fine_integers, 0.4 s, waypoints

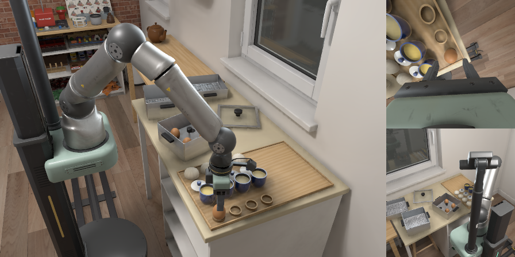R 391 -418 93, 1 0 -100, -38 -92 0, 59. Base. Camera 52 -1066 837, 30 78 -55, 93 -37 -1
39065,-41767,9348,30819,-6090,94,5916,0,0,0

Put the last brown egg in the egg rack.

39066,-41719,3714,30790,-6094,114,5916,0,-4,0
